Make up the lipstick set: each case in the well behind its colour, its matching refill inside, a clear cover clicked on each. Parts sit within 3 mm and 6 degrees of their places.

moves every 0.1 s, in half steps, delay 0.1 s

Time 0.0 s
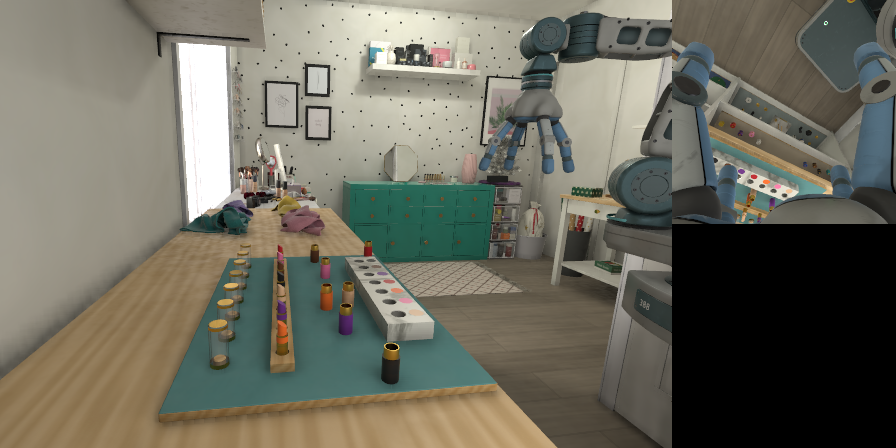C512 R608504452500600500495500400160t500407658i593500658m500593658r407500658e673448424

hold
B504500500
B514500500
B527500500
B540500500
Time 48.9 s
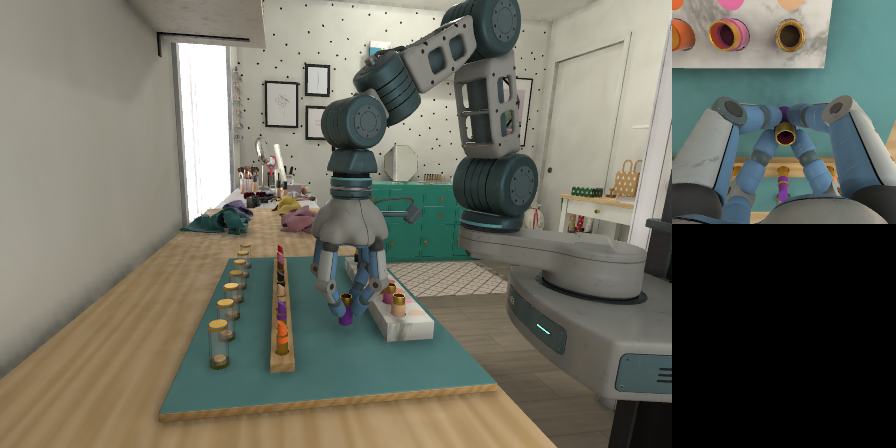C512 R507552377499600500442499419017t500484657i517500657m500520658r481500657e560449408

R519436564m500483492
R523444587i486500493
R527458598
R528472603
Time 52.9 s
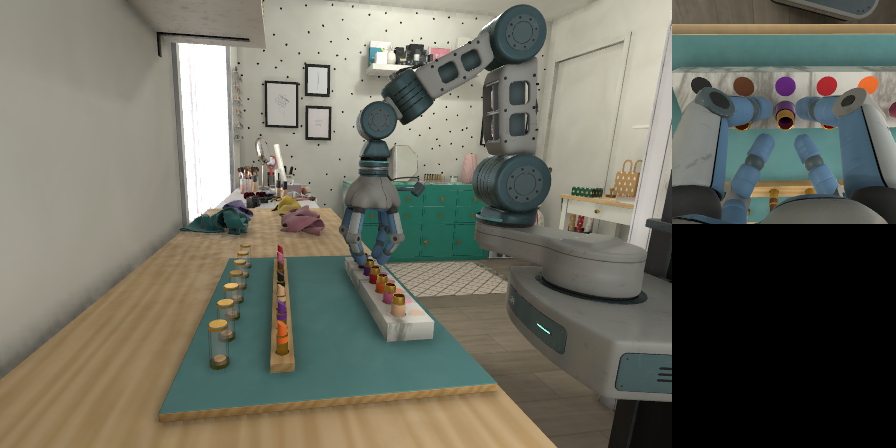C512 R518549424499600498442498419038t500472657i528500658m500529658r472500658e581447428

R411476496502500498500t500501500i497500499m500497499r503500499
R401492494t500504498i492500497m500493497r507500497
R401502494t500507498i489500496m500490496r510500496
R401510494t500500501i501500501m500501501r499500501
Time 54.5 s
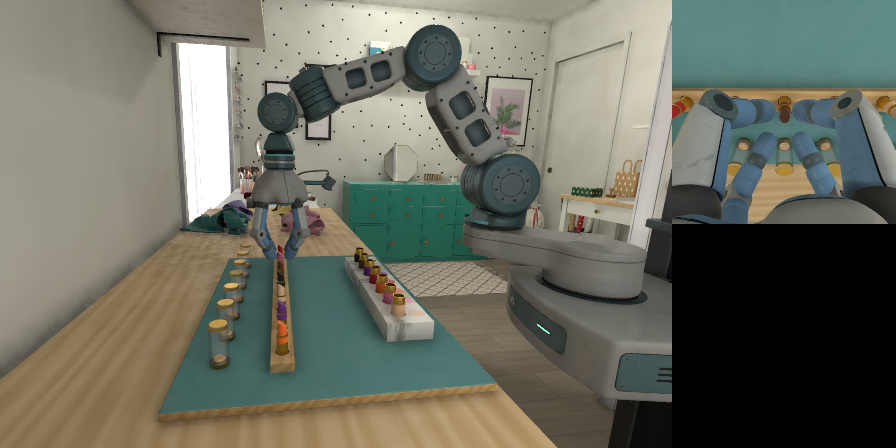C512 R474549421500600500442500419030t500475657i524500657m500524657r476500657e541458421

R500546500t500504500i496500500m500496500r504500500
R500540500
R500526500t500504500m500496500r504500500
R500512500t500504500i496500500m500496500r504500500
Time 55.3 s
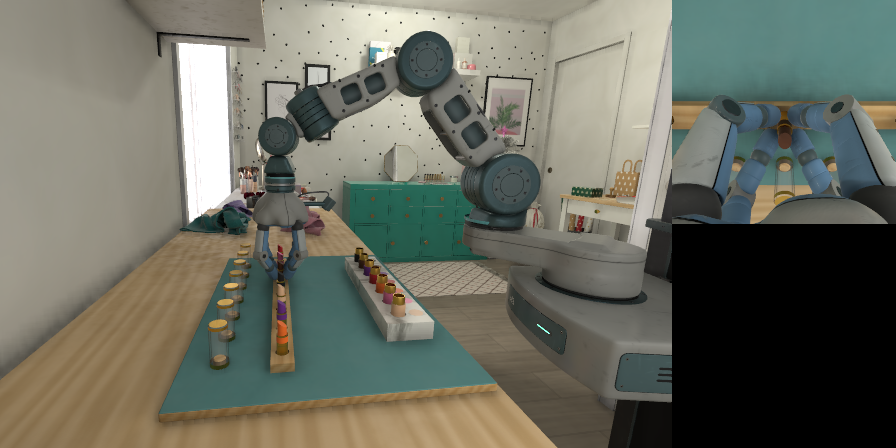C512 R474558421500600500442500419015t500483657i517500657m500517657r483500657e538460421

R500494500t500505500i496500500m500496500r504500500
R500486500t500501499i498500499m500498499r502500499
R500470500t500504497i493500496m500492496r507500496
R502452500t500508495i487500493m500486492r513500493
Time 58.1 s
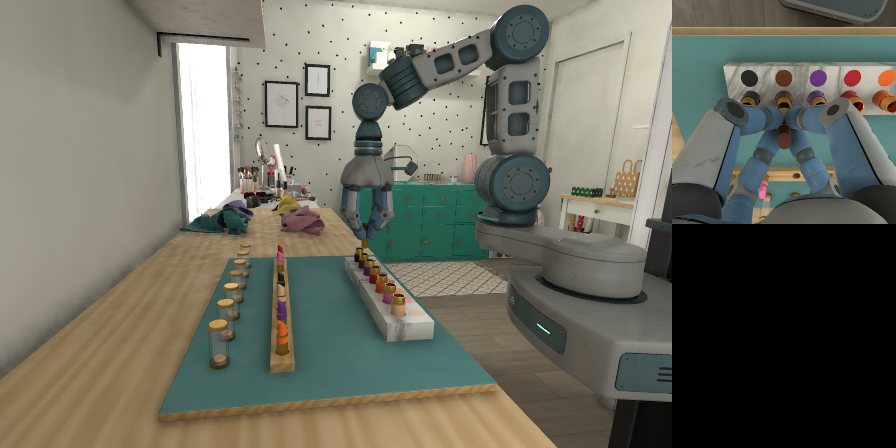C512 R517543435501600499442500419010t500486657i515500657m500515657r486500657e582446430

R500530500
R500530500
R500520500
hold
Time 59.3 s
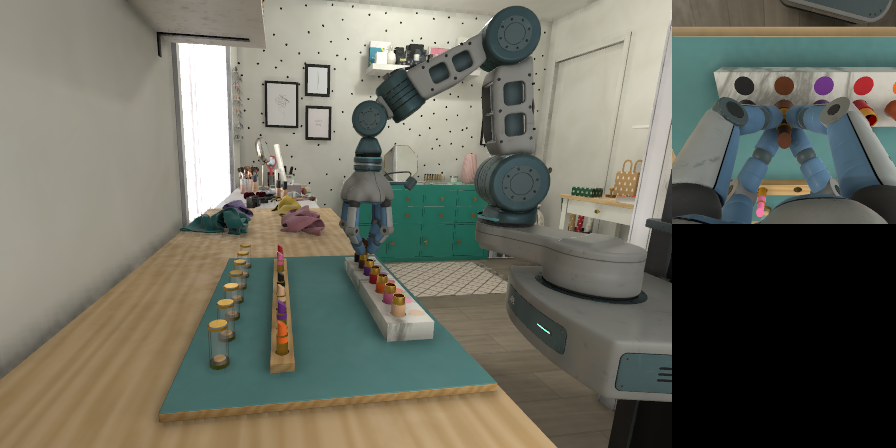C512 R517548435500600500442500419014t500484657i517500657m500517657r483500657e579447430

Rt500492500i508500500m500508500r492500500
R500500500m500506500
R500494500i503500500
R500480500
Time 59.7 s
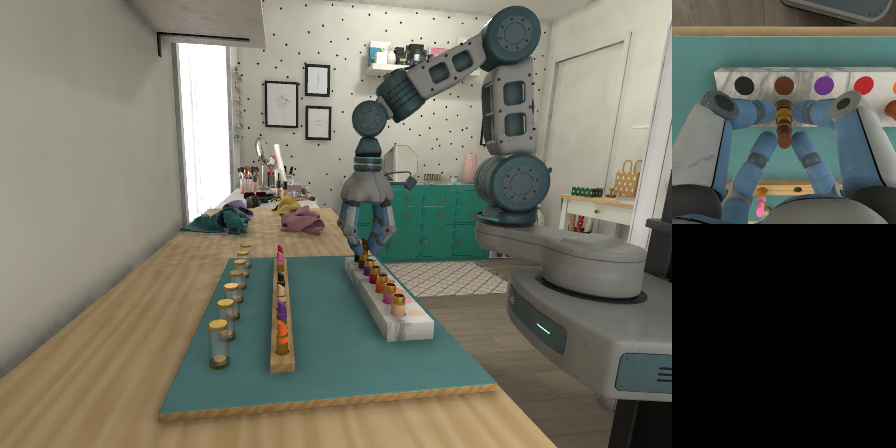C512 R517548435500600500442500419029t500476657i524500657m500524657r476500657e579447430

R496460501
R492440501
R469436501
R435450502
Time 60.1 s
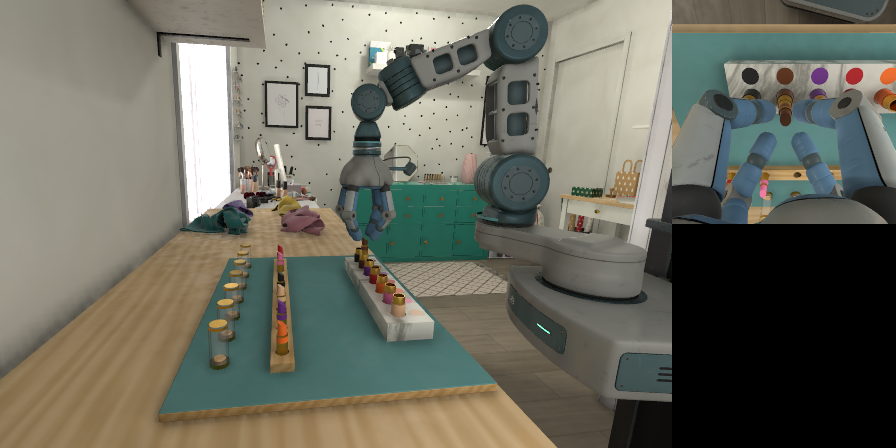C512 R516539435500600500442500419030t500476657i525500657m500525657r476500657e582446429

R404476505
R391500507
R391518507
R393530507
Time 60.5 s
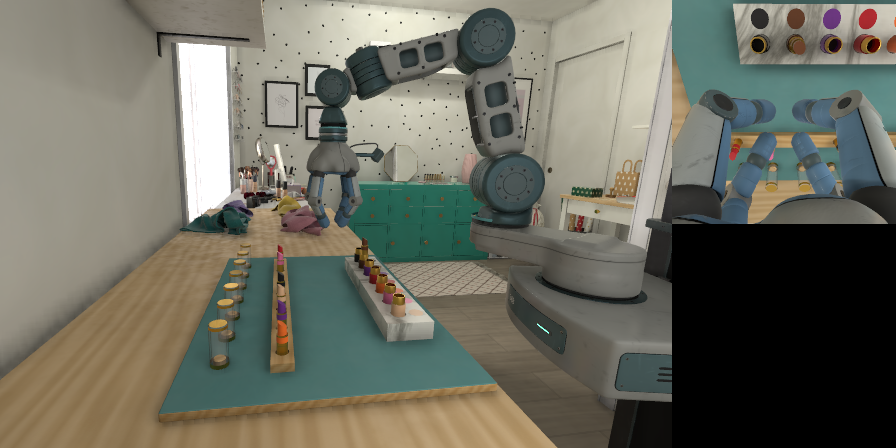C512 R494535436501600499442500419030t500476657i525500657m500525657r476500657e562450428

R397538506
R410544504
R426546503
R449542503
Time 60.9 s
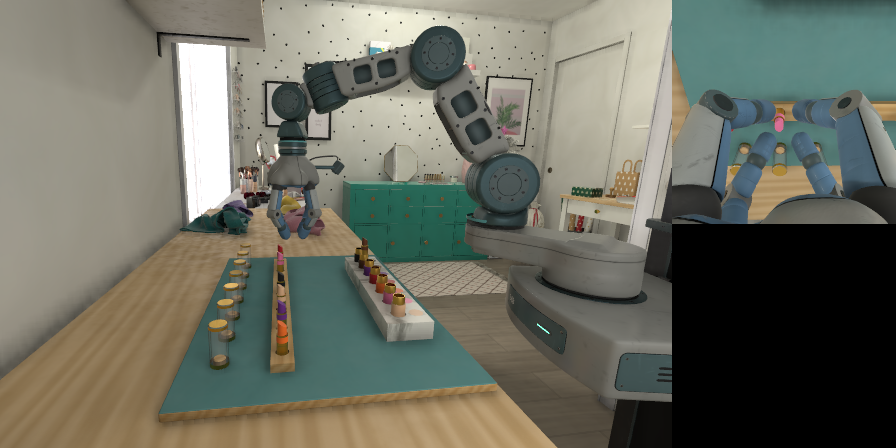C512 R475544437501600499442500419030t500476657i525500657m500525657r476500657e543458428

R469532503
R488516500
hold
hold
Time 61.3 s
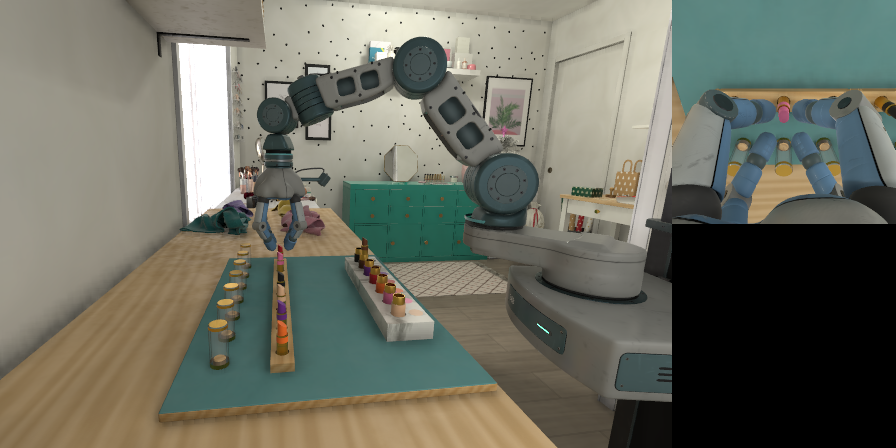C512 R471548437501600500442500419030t500476657i525500657m500525657r476500657e539461428

hold
R500512502e501506506
R500524502e499508506
R500538500e493512505
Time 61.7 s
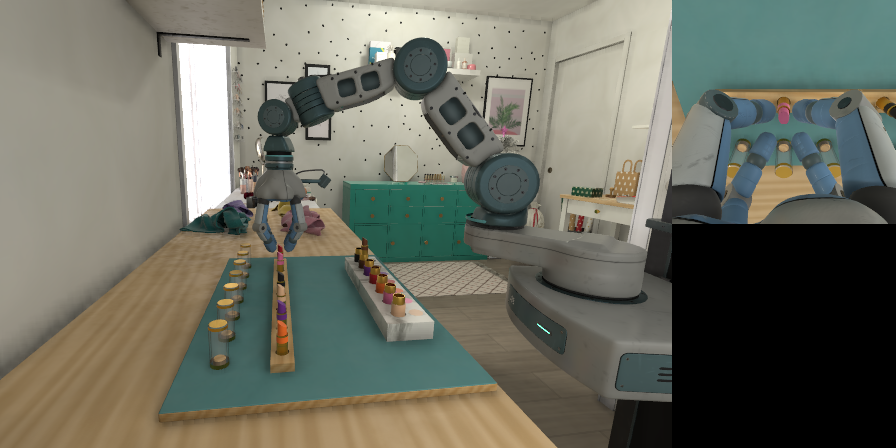C512 R471549437500600500442500419030t500476657i525500657m500525657r476500657e539461428

R500544498t500504500i496500500m500495500r504500500
R502538500
R500526502i496500500r504500500
R500514500t500504500i495500500m500495500r504500500
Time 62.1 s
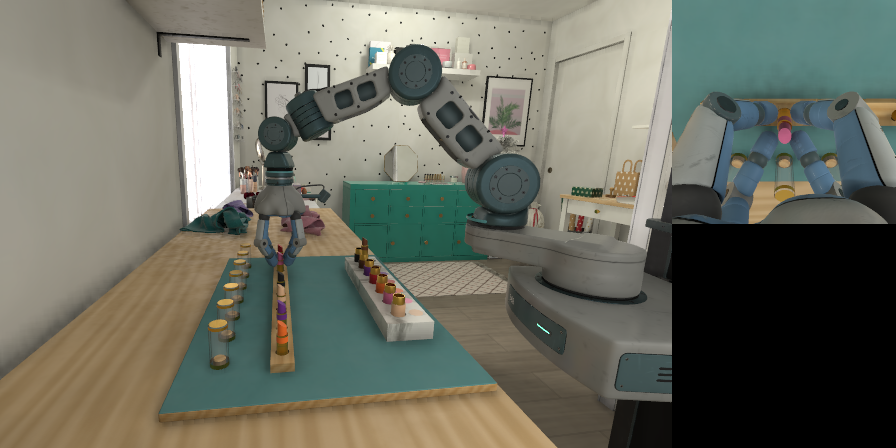C512 R471558437500600500442500419022t500479657i521500657m500520657r479500657e537464429

Rt500504500m500495500r504500500
Ri495500500m500495500r504500500
Rt500504500i495500500m500495500r504500500
Rt500504500i495500500m500495500r504500500
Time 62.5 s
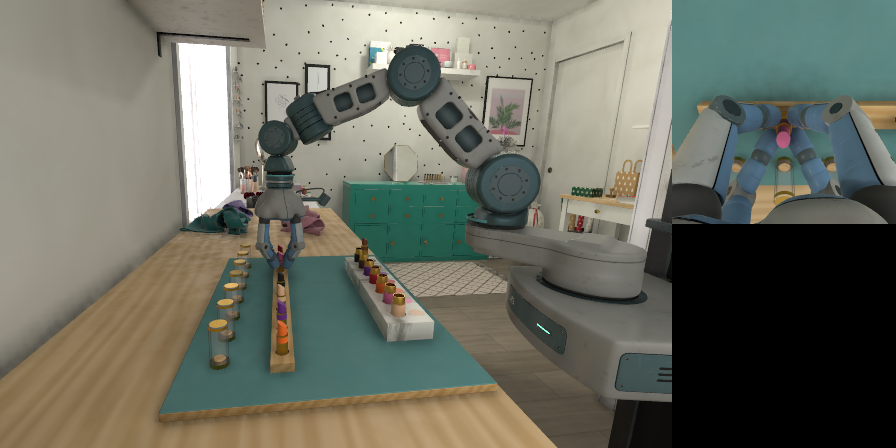C512 R471558437500600500442500419014t500483657i517500657m500516657r483500657e537464429

R500494500t500499500i498500500m500499500r504500500
R500484500t500501499i497500498m500497498r502500499
R502466498t500505497i491500495m500491495r507500496
R505448495t500509495i486500492m500486492r512500493
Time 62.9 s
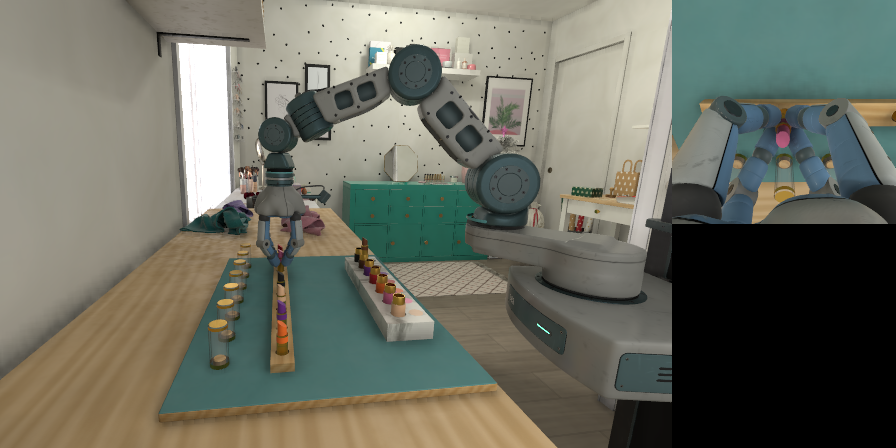C512 R471555437500600500442500419012t500484657i515500657m500515657r485500657e538463429

R517434485t500507497i489500495m500489495r510500495
R532428471
R549432456i489500495m500489495r510500495
R558442448t500508496i488500493m500487493r511500494
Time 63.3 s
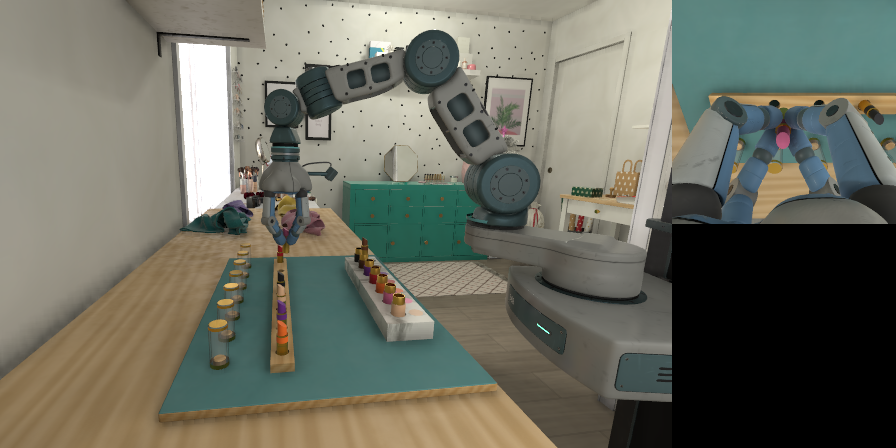C512 R478541432500600500442500419010t500484657i514500657m500514657r485500657e547456426

R566454441t500509496i486500492m500486492r513500493
R570464437m500485492r514500493
R573474434
R573480434
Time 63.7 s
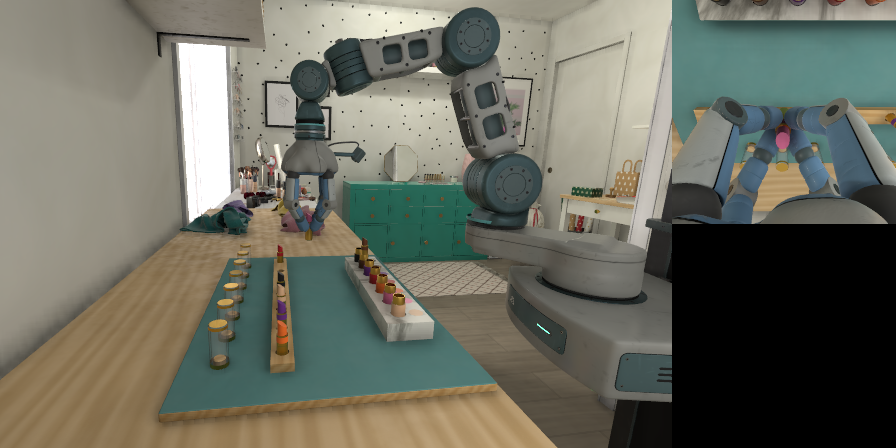C512 R490533421499600500442500419010t500485657i514500657m500513657r485500657e558450423

R573484432
R575488432
R575492432
R575496432
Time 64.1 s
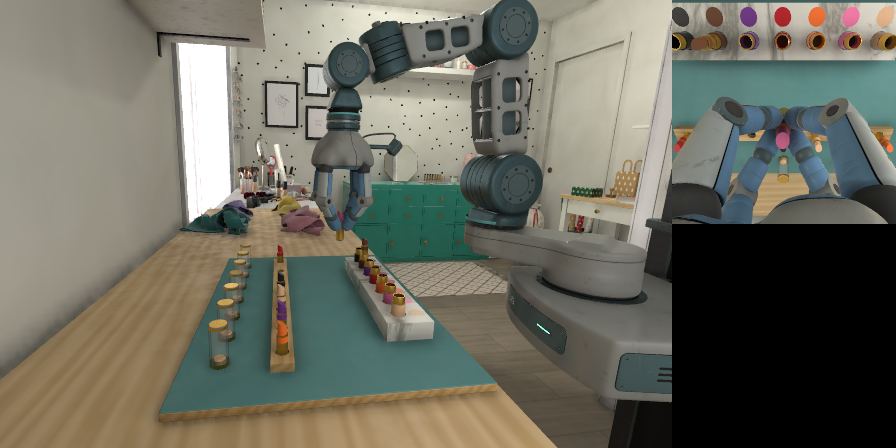C512 R507530405499600500442500419010t500485657i514500657m500513657r485500657e576446421

R573500434
R568504437
R556506447
R542508461
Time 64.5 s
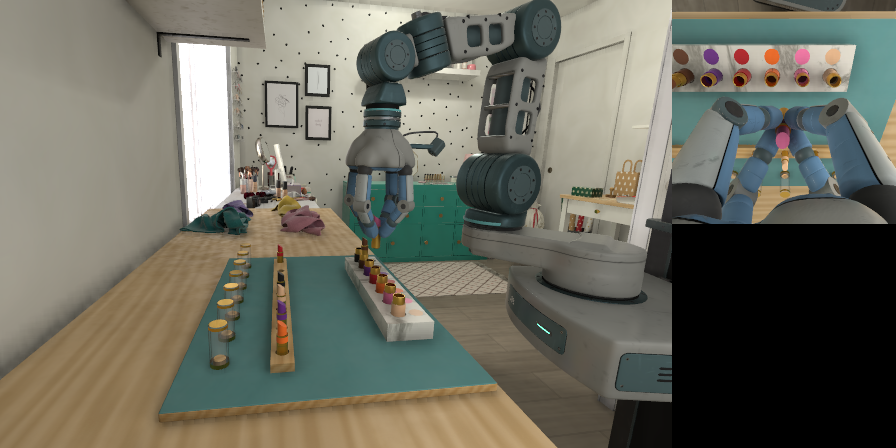C512 R520530394499600500442500419010t500485657i514500657m500513657r485500657e583446422

R527508476
R512506488t500507497i488499494m500488494r511499494
R503502496t500506497i491499495m500490495r509499495
Rr509499495
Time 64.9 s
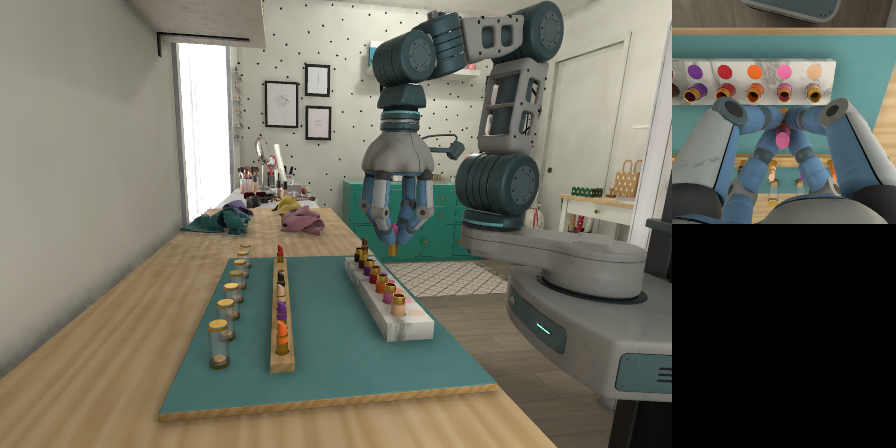C512 R525532389500600500442500419010t500485657i514500657m500514657r485500657e585447423

Ri490499495r509499495
R500502500i490499495r509499495
R500516500502500500500
R498534500
R498550500502500500500
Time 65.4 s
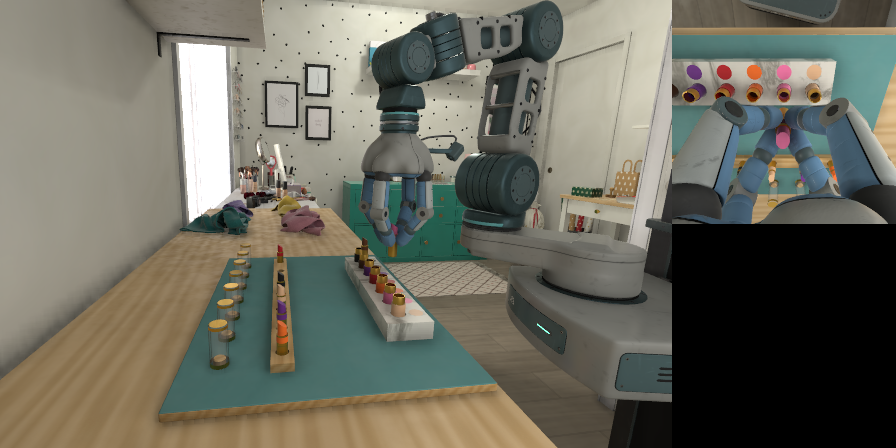C512 R525534389500600500442501419010t500485657i514500657m500514657r485500657e584447423

R500558500
R502548500t500507497i489499495m500488494r511499495
R500534500t500508496i487499494m500487493r512499494
R500528500t500509496i486499493m500485492r514499493
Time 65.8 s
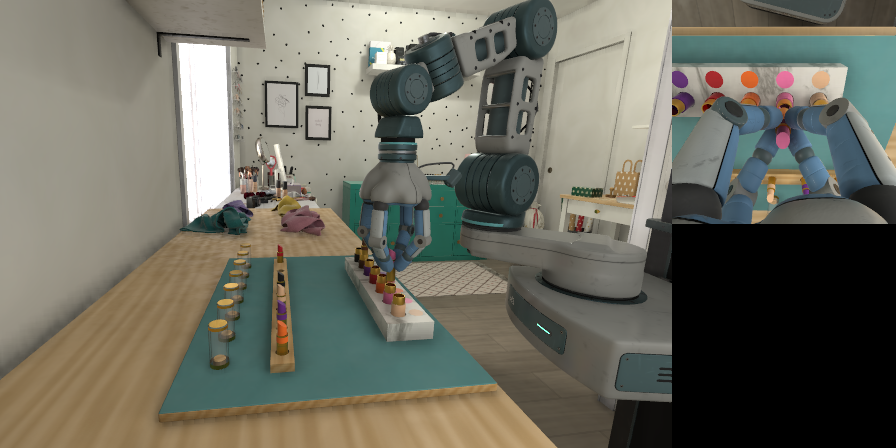C512 R525544389500600501442501419010t500485657i514500657m500514657r485500657e580446420

R500530500t500506497i490499495m500490495r509499495
R500520500i491499495r509499495
Ri490499495r509499495
Ri490499495m500489494r510499495
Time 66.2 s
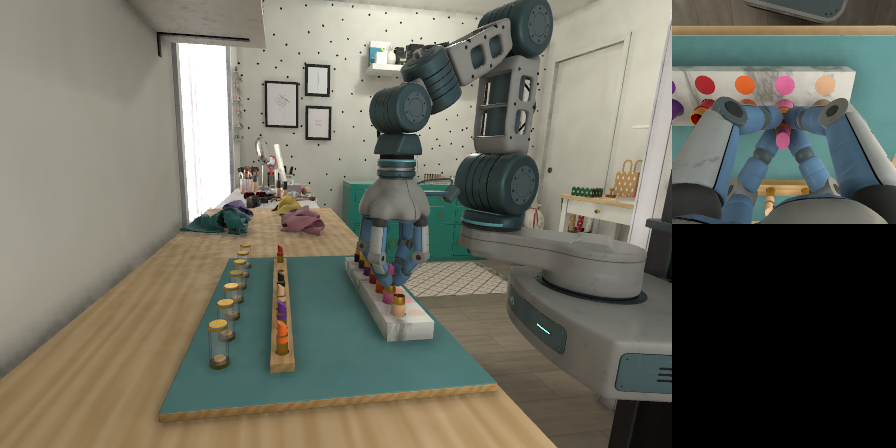C512 R525549389500600501442501419010t500485657i514500657m500514657r485500657e578446419

Rt500507496i488499494m500488493r512499494
Rt500508496i487499493m500486492r513499493
Rt500504498i493499497m500493497r507499497
R500500500t500500501i501500500m500500501r499500500
R500498500t500498500i502500500m500502500r498500500
Rt500496500i504500500m500504500r496500500
Rt500492500i509500500m500510499r492500500
Rt500491500m500510500
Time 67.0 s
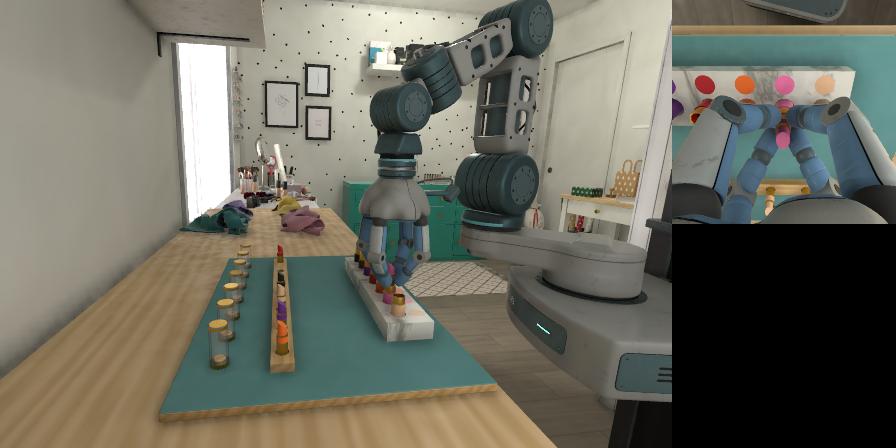C512 R525549389500600501442501419016t500482657i517500657m500516657r482500657e578446419

Rt500495500m500507500
R500498500t500499500
R500484500
R500468500
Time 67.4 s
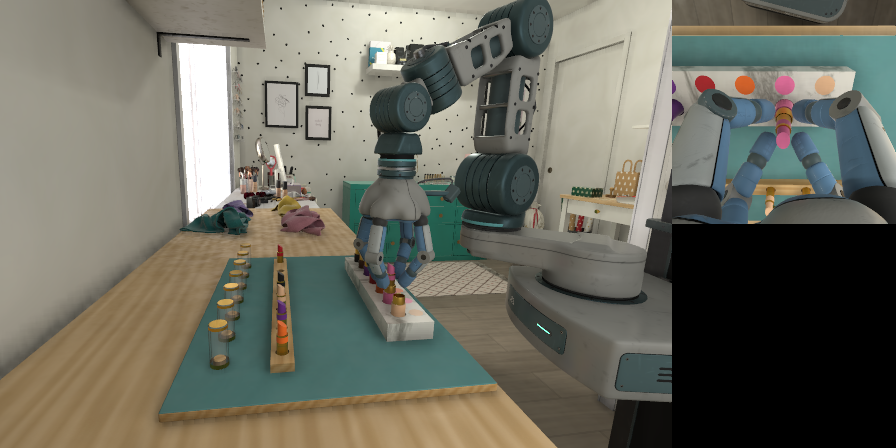C512 R525549389500600501442501419031t500475657i524500657m500525657r476500657e578446419

R494446499
R483434493e506500511
R451444481
R420466469
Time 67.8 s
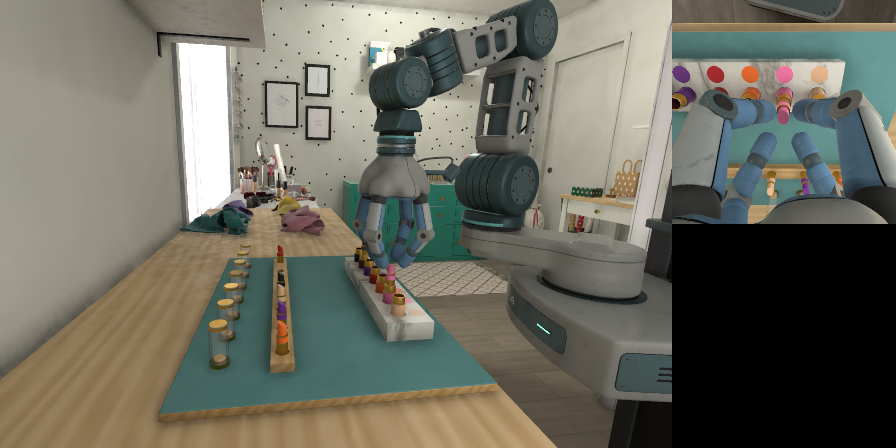C512 R522537388500600501442501419030t500476657i525500657m500525657r476500657e579446420

R402492460
R400510460
R401524462
R402534460498500502500
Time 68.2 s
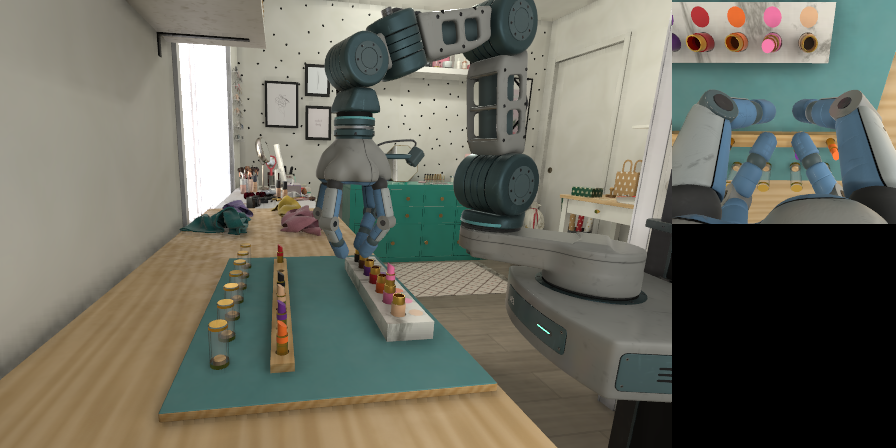C512 R502535380501600501442501419030t500476657i525500657m500525657r476500657e561448409

R411542464
R424546470
R445544478
R464538485
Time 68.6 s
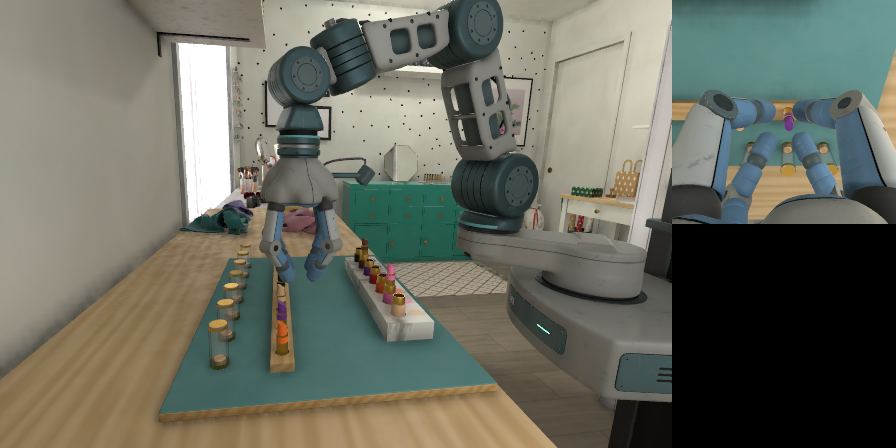C512 R487543374501600500442501419030t500476657i525500657m500525657r476500657e548453402

R483522493
R494508499
hold
hold
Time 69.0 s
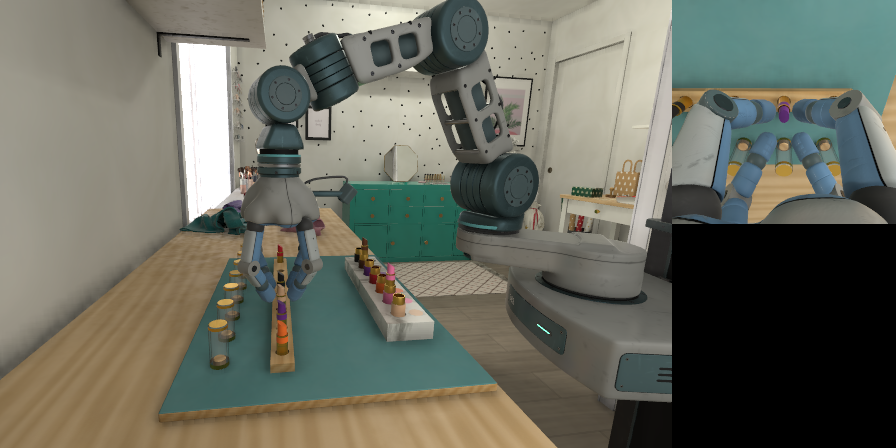C512 R482548372500600500442500419030t500476657i525500657m500525657r476500657e543455399

R500512500
R502524500
R502538502
R500544502t500504500i495500500m500495500r504500500
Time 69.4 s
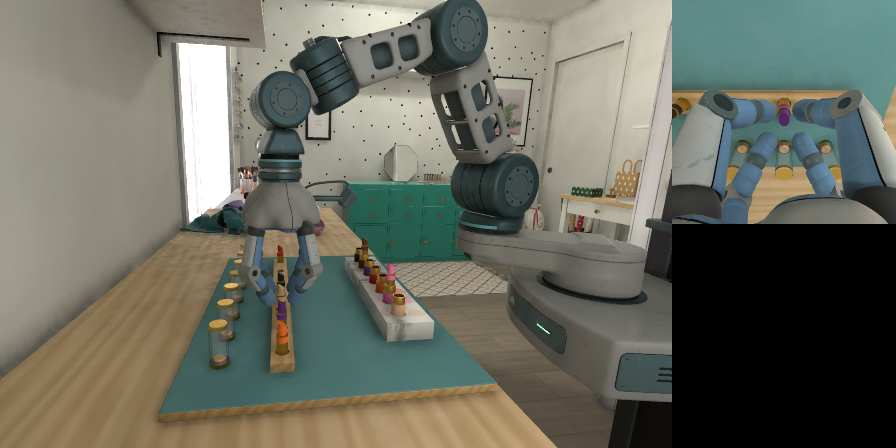C512 R482551372500600500442500419030t500476657i525500657m500525657r476500657e541456398

R500538500
R500526500i495500500m500495500
R500512500t500504500i495500500m500495500r504500500
Rt500504500i495500500m500495500r504500500
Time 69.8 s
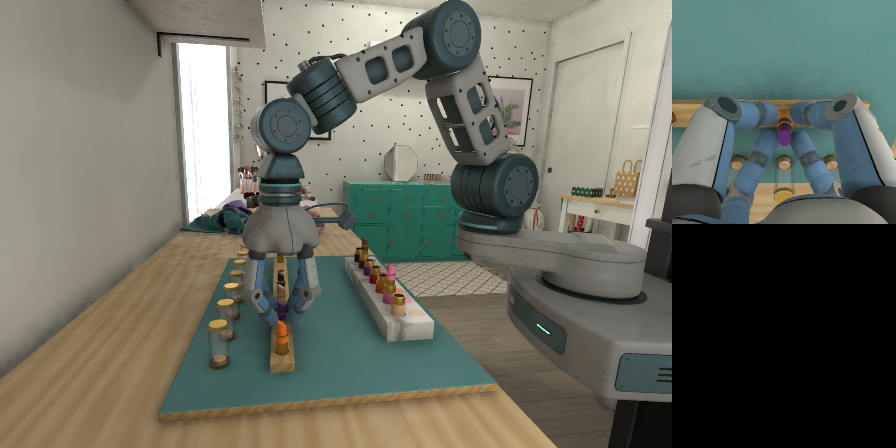C512 R482558372500600500442500419022t500480657i520500657m500520657r479500657e539458398

Ri495500500m500495500r504500500
Rt500504500i495500500m500495500r504500500
Rt500504500i495500500m500495500r504500500
R500494500t500500501i499500500m500499500r502500501
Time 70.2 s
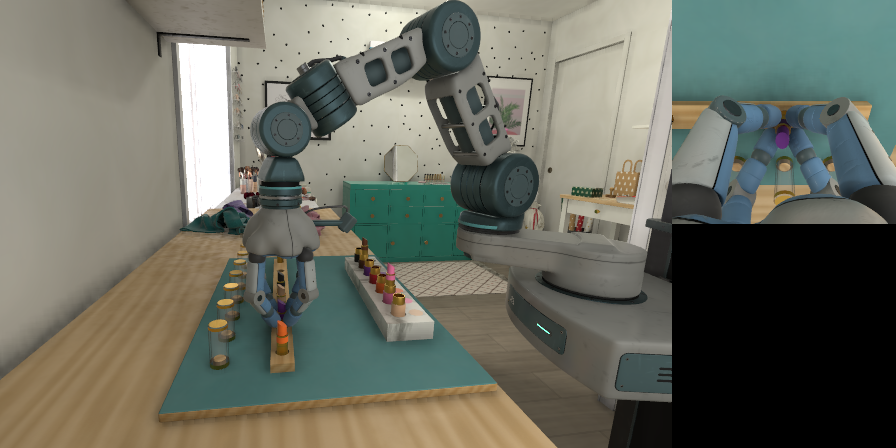C512 R482558372500600500442500419014t500483657i516500658m500516658r483500657e539458398

R500484500t500502498i494500496m500494496r505500497
R502466502t500506496i488500493m500488493r511500494
R505446505t500510494i484500491m500484491r515500491
R513432517r514500492
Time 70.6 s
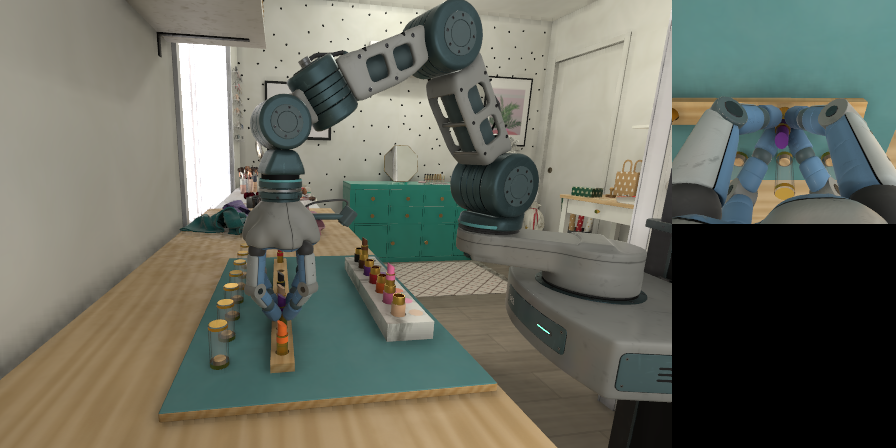C512 R482555372500600500442500419011t500484657i514500657m500514657r484500657e541457398

R526426535t500508496
R539428554
R549438568
R554454575
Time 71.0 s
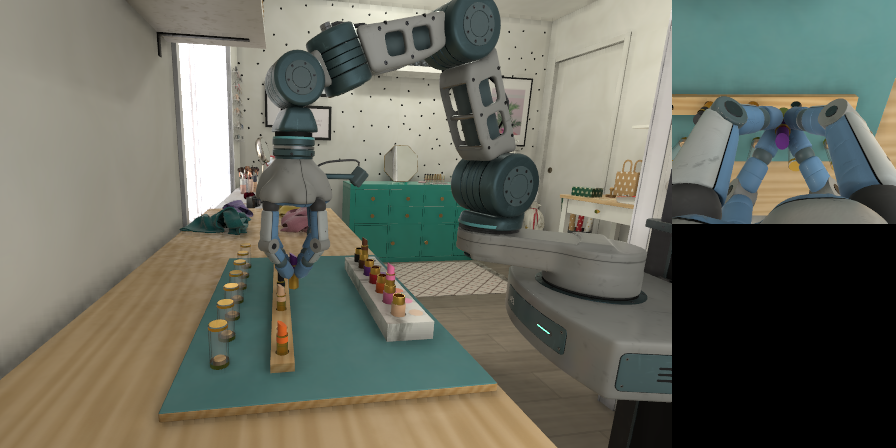C512 R487540379500600500442500419010t500485656i514500657m500514657r485500657e550451404

R557464577
R559472580
R560480582
R560486584
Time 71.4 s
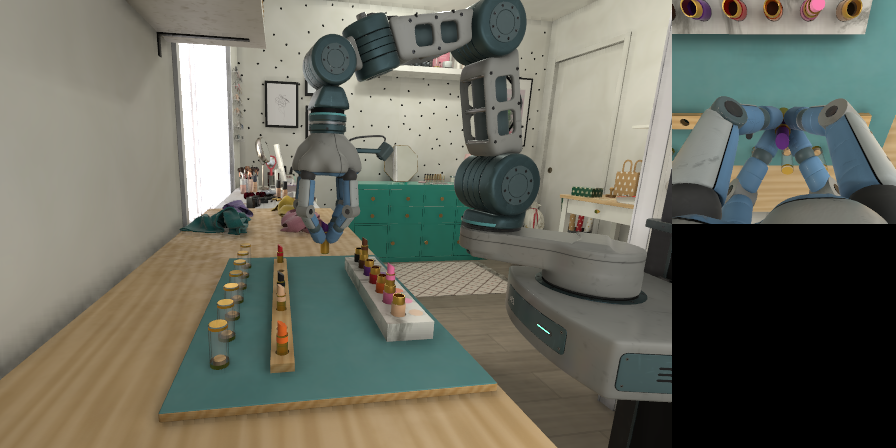C512 R500531397499600500442500419010t500485656i514500657m500514657r485500657e569447417

R562492584
R561496580t500507497i487500494m500488494r512500494e564498540
R556502575t500505498i490500495m500491495r509500495
R546506563
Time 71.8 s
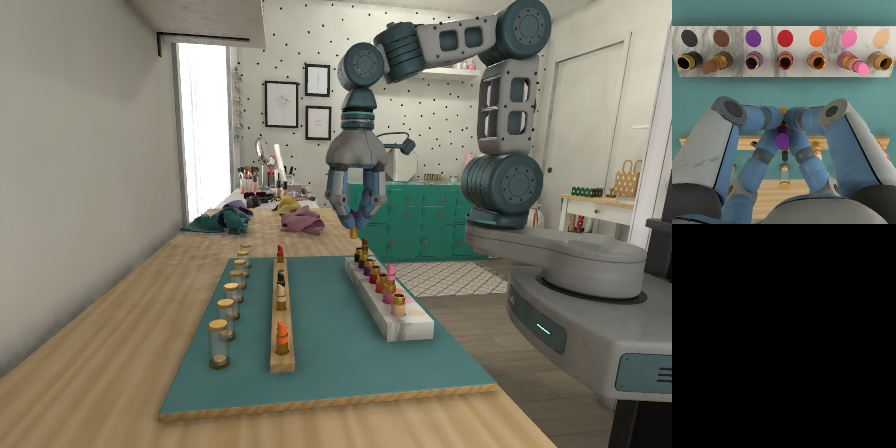C512 R513530414500600500442500419010t500485656i514500657m500514657r485500657e584446426

R534510547
R521508528m500490495r510500495
R508504514
hold
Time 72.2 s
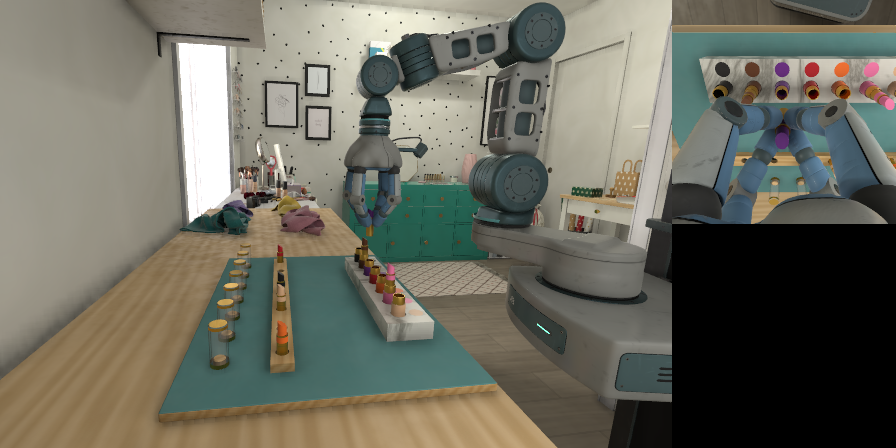C512 R519531423500600500442500419010t500485657i514500657m500514657r485500657e588446427

hold
hold
R500516498502500500500
R500536498504500499500
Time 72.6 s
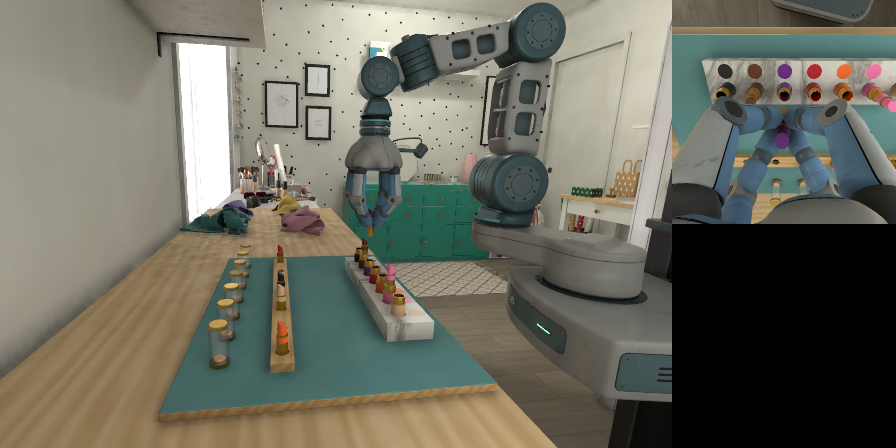C512 R519532423500600500442500419010t500485657i514500657m500514657r485500657e588446427

R500552498
R500556500502500500500
R500546500t500506497i489500494m500489495r511500495
R500534500t500507497i487500493m500488494r512500494
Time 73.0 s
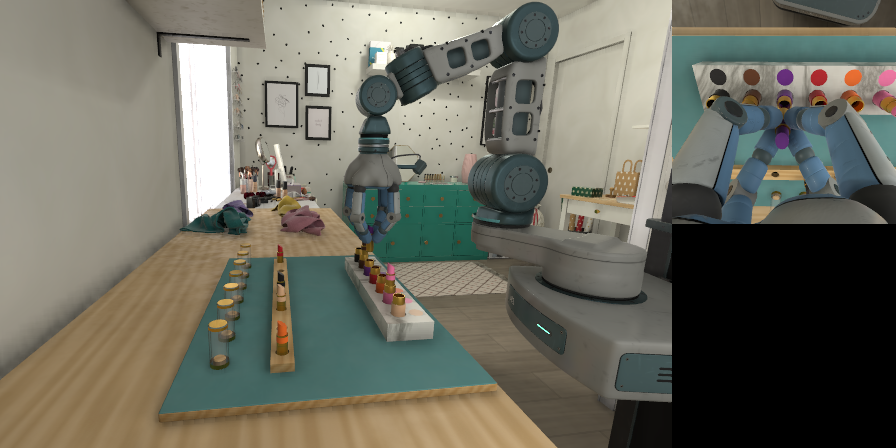C512 R519542423501600502442502419010t500485657i514500657m500514657r485500657e583446427

R500530500t500508496i486499492m500486493r514499493
R502530500
R500520500
hold
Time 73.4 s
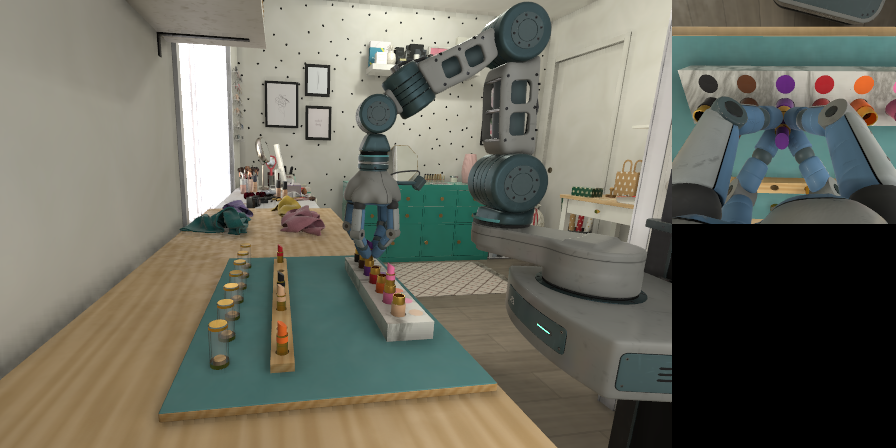C512 R519549423500600502442502419010t500485656i513500657m500514657r485500657e581446427

hold
R502500500t500506497i489500495m500490495r510500495
R502498500t500502499i496500498m500496498r504500498
Rt500499500i501500500m500501500r499500500
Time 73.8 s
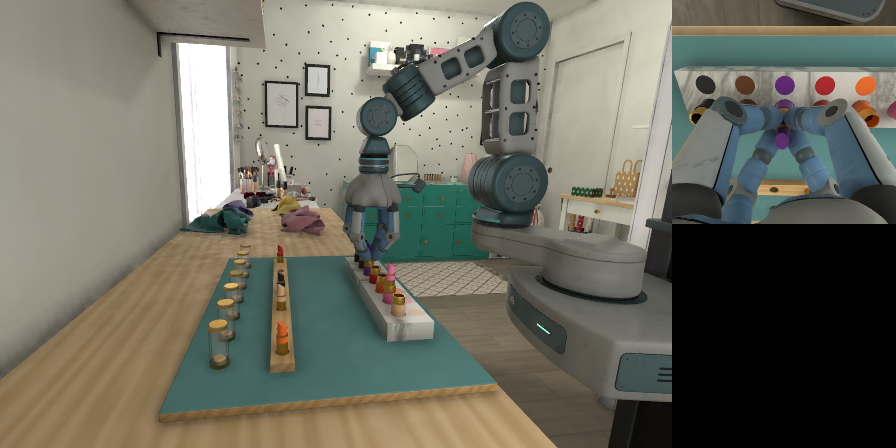C512 R519549423500600502442502419010t500485656i514500657m500514657r485500657e581446427

Rt500497500i503500500m500503500r497500500
Rt500495500i505500500m500505500r495500500
Rt500491500i510500500m500510500r492500500
Rt500494501
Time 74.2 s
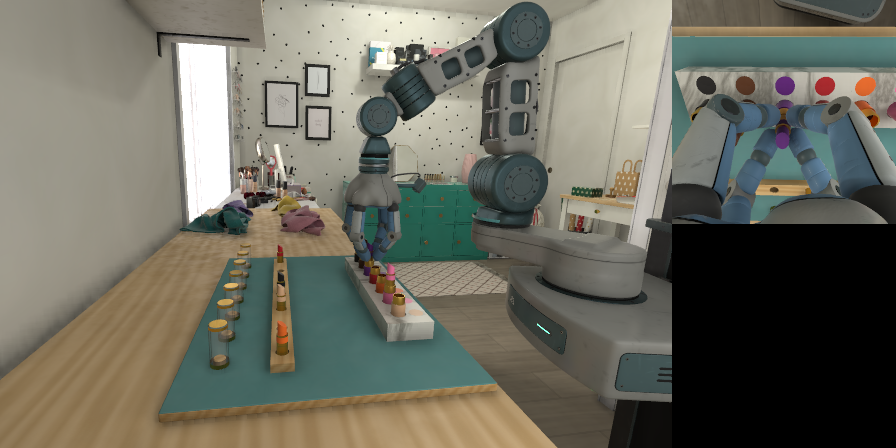C512 R519549423500600502442502419018t500481657i517500657m500518657r481500657e581446427

R500494500i506500500m500506500
R500478500i502500500m500502500
R496458499
R489438496498500500500
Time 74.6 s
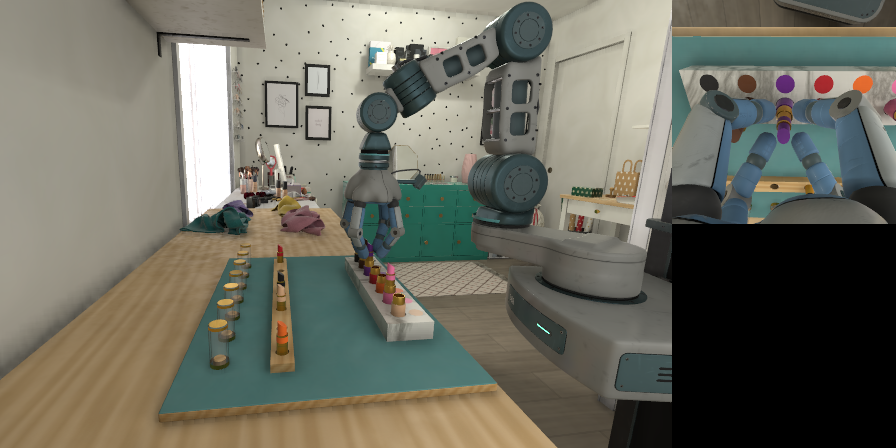C512 R519544423500600502442502419030t500476658i525500657m500525657r475500657e583446427

R470436486
R438448473
R411472462
R398496455500500500500
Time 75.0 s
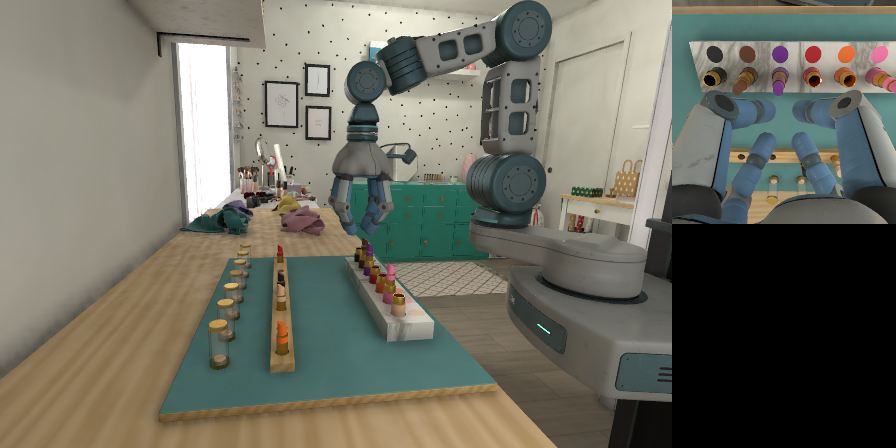C512 R510534419500600501442501419030t500476658i525500657m500525657r475500657e581446425

R396514455
R398528455
R406540459
R417548465498500502500
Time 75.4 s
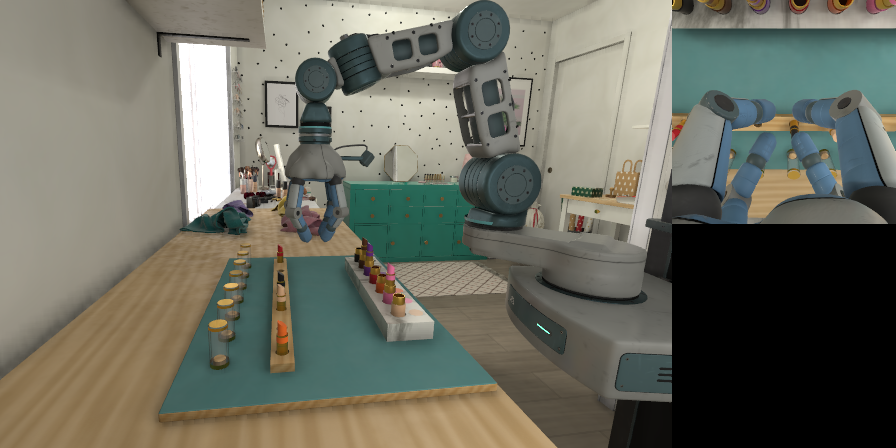C512 R487538409501600501442502419030t500476658i525500657m500525657r475500657e555451417

R434550472
R455546480
R475536489
R491518496
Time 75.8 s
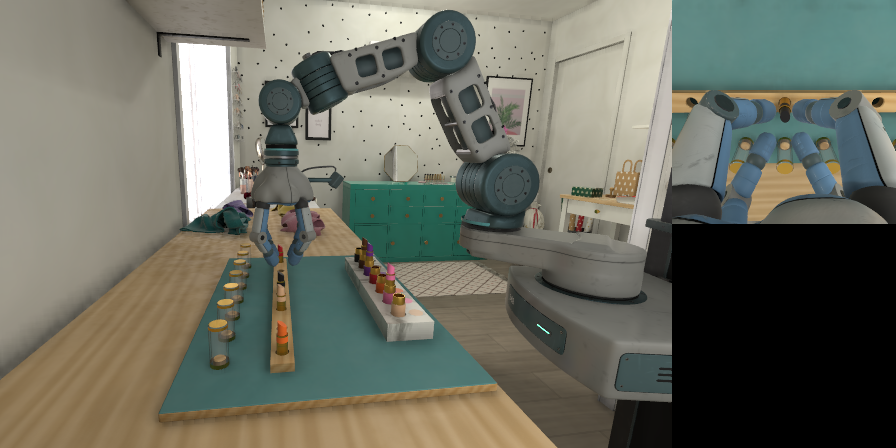C512 R477547405501600500442501419030t500476658i525500657m500525657r475500657e544455414

hold
hold
R502510500
R502524500
